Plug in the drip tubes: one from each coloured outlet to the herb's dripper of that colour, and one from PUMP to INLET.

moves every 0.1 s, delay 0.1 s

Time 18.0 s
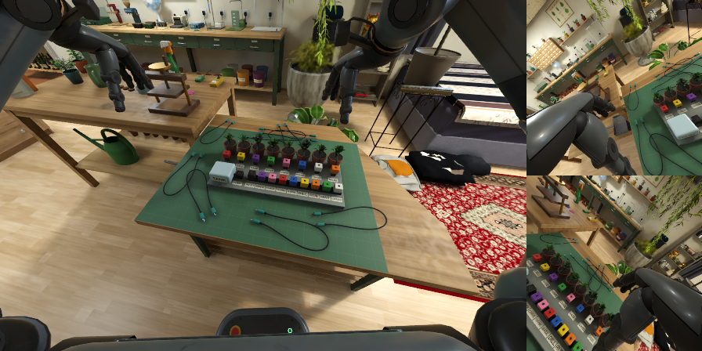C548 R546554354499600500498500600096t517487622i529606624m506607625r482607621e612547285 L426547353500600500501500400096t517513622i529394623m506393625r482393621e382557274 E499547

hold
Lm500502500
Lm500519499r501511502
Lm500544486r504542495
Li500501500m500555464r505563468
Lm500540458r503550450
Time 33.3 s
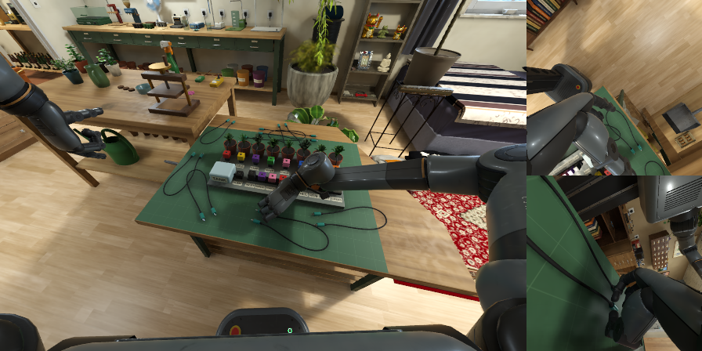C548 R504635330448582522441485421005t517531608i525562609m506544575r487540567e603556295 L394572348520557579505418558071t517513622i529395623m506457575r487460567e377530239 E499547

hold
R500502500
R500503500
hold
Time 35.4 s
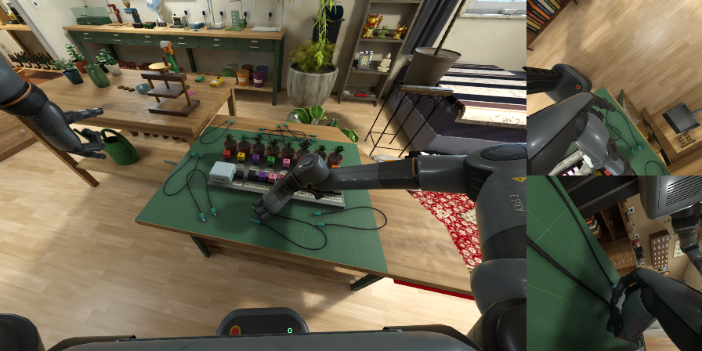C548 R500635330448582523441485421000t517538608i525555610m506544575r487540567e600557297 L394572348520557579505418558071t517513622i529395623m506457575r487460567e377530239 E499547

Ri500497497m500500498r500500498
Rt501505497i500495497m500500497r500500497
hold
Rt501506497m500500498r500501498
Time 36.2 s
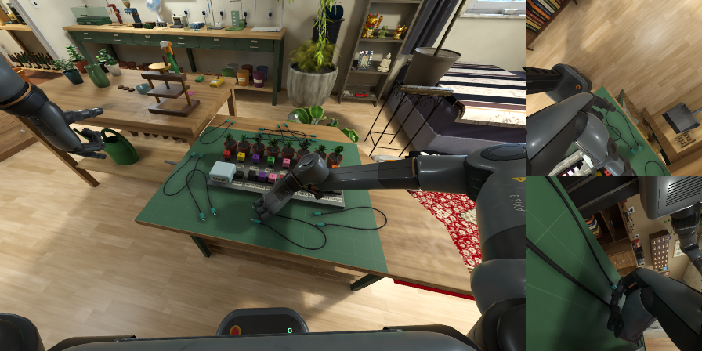C548 R500635330448582523441485421000t517541607i524551608m506544570r487541563e600557297 L394572348520557579505418558071t517513622i529395623m506457575r487460567e377530239 E499547

Rt500494501i501506501m500500504r500499503
Rt500489502i501513501r500499503
Rt500491501i501514501m500500502r500500502
Ri501512500m500500501
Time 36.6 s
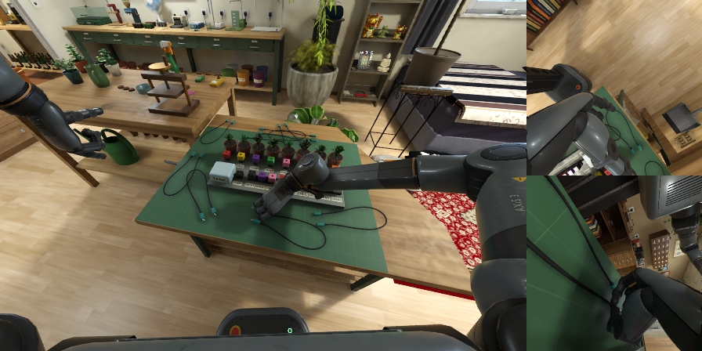C548 R500635330448582523441485421002t517533608i525560609m506544574r487540566e600557297 L394572348520557579505418558071t517513622i529395623m506457575r487460567e377530239 E499547

hold
Ri500499500
Ri499496501
Ri499495501
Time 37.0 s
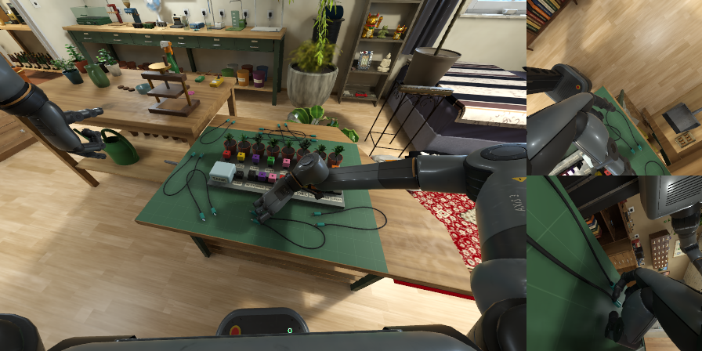C548 R500635330448582523441485421009t517530608i526567609m506544574r487540566e600557297 L394572348520557579505418558071t517513622i529395623m506457575r487460567e377530239 E499547

R500499500i500497500
R500493500
R500485500
R500477500
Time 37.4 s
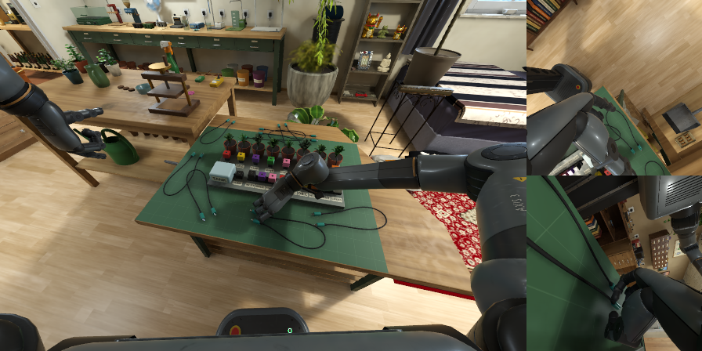C548 R500633330448582523441485421007t517530608i525563609m506544574r487540566e601556297 L394572348520558579505419558071t517513622i529395623m506457575r487460567e377530239 E499547

R501471500
R501469499
R500471500
R500482500
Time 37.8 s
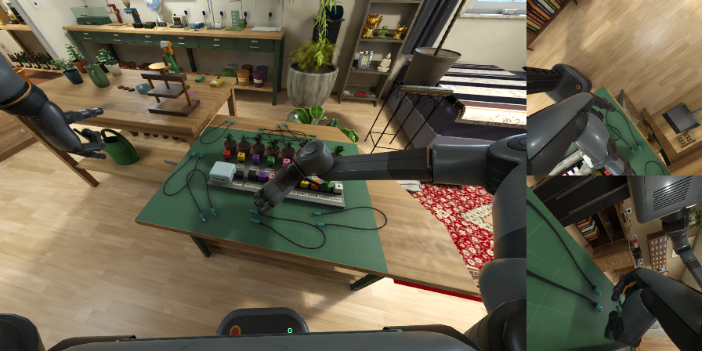C548 R500621330448582523441485421007t517530608i525563609m506544574r487540566e603549295 L394572348520557579505418558071t517513622i529395623m506457575r487460567e377530239 E499547

hold
R500500500
hold
R498501500
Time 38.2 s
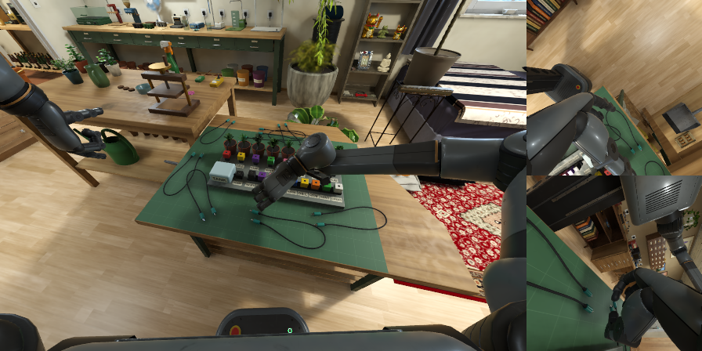C548 R500618330448582523441485421007t517530608i525563609m506544574r487540566e603548295 L394572348520558579505418558071t517513622i529395623m506457575r487460567e377530239 E499547

R491506502499499499500
R483512504499499498500
R481519505499499498500e479508516
R484523506e483511514
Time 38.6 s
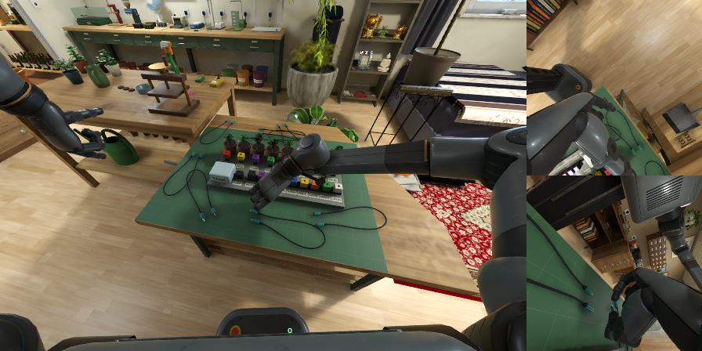C548 R495621331449584521442485420007t517530608i525563609m506544574r487540566e597551300 L394572348520558579505418558071t517513622i529395623m506457575r487460567e377531239 E499547

R490522504e488513509
R494519502
R498514501
R500509501
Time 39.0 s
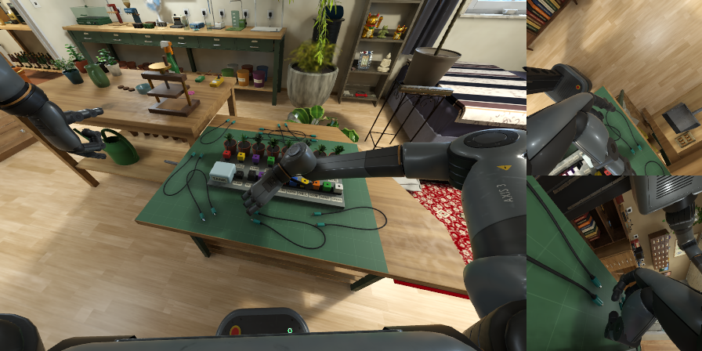C548 R491631333450584520442485420007t517530608i525563609m506544574r487540566e593556303 L394572348520558579505419558071t517513622i529395623m506457575r487460567e377530239 E499547

R500505499
hold
hold
hold
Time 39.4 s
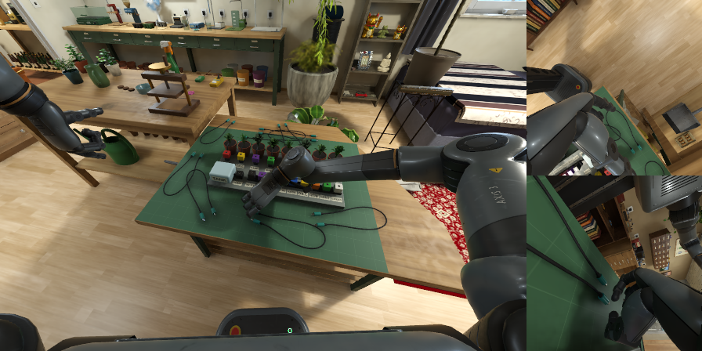C548 R491633333450584521442485420007t517530608i525563609m506544574r487540566e593556303 L394572348520557579505418558071t517513622i529395623m506457575r487460567e377530239 E499547

R500501501
R500503500
hold
hold
hold
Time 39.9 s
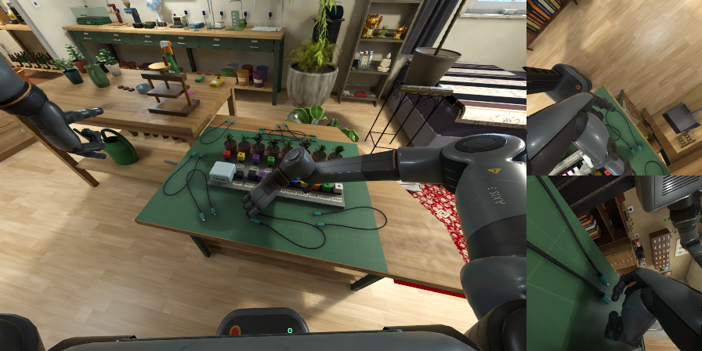C548 R491633333450584521442485420007t517530608i525563609m506544574r487540566e593557303 L394572348520557579505418558071t517513622i529395623m506457575r487460567e377530239 E499547

R500501500
R500503501
hold
hold
hold
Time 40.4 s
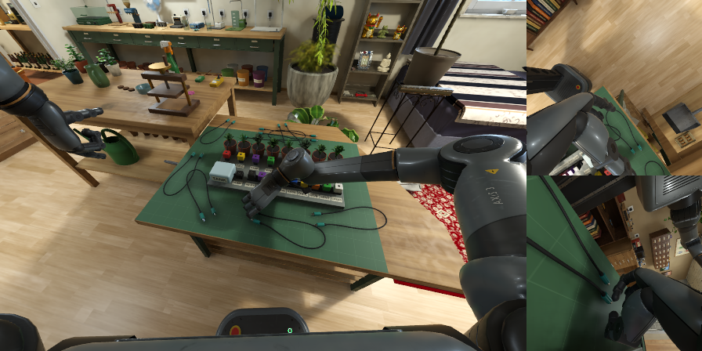C548 R491634333450584521442485420007t517530608i525563609m506544574r487540566e592557303 L394572348520557579505418558071t517513622i529395623m506457575r487460567e377530239 E499547

R500502499
R500503500
R500503500
hold
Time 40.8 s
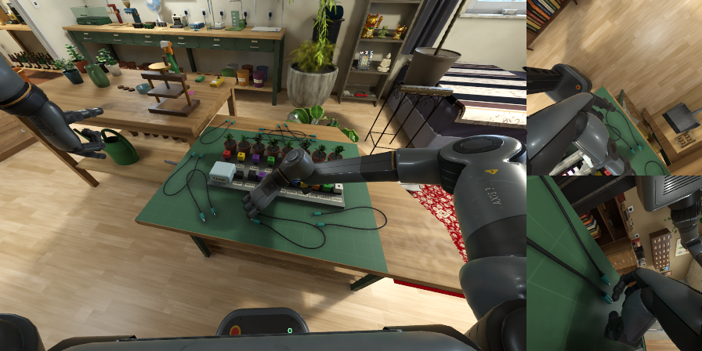C548 R491634333450584521442485420007t517530608i525563608m506544574r487540566e592558303 L394572348520557579505418558071t517513622i529395623m506457575r487460567e377530239 E499547

Ri500500501
hold
R502502500
R506500498
R511498496
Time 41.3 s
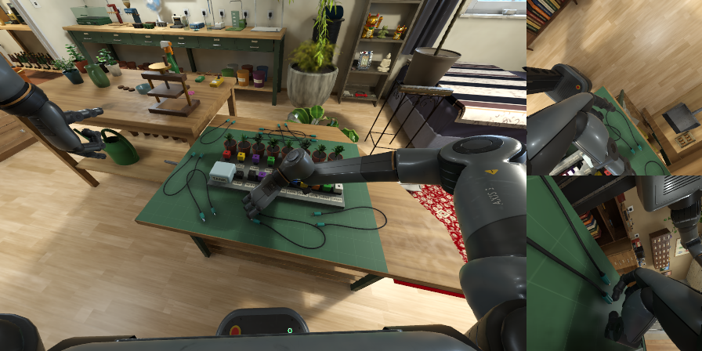C548 R492634333450584521442485420007t517530608i525564609m506544574r487540566e593557302 L394572348520557579505418558071t517513622i529395623m506457575r487460567e377530239 E499547

R515498495
R516499493
R518499492
R517499492
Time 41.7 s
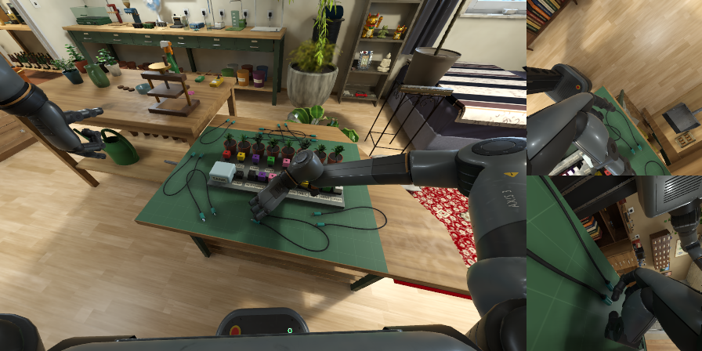C548 R499634330450584521442485420007t517530608i525563609m506544574r487540566e599556298 L394572348520557579505418558071t517513622i529395623m506457575r487460567e377530239 E499547

R510500496
R504501499
hold
hold
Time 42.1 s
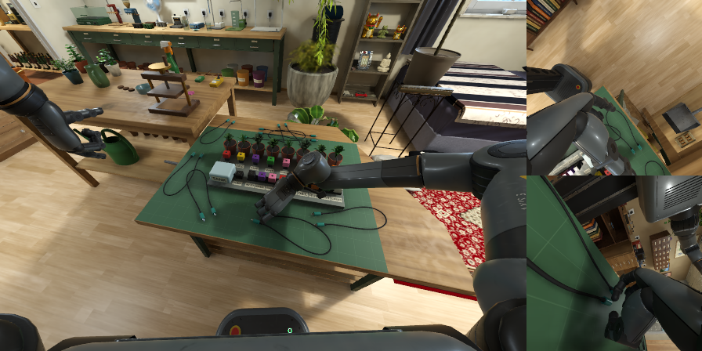C548 R502634329450584521442485420007t517530608i525563609m506544574r487540566e601555297 L394572348520557579505418558071t517513622i529395623m506457575r487460567e377530239 E499547

R513501496
R525501493
R520501494
hold
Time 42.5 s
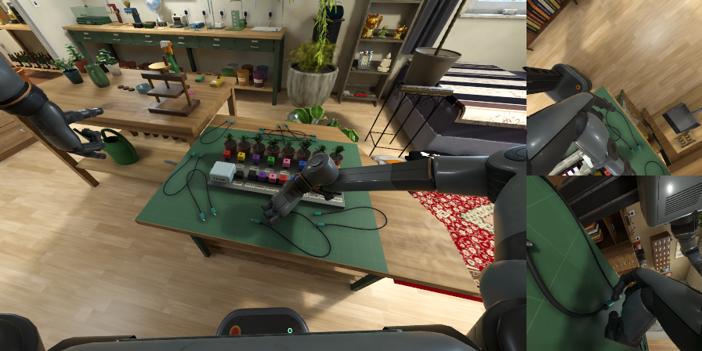C548 R508634327450584521442485420007t517530608i525563609m506544574r487540566e605555293 L394572348520557579505418558071t517513622i529395623m506457575r487460567e376530240 E499547

hold
hold
hold
hold
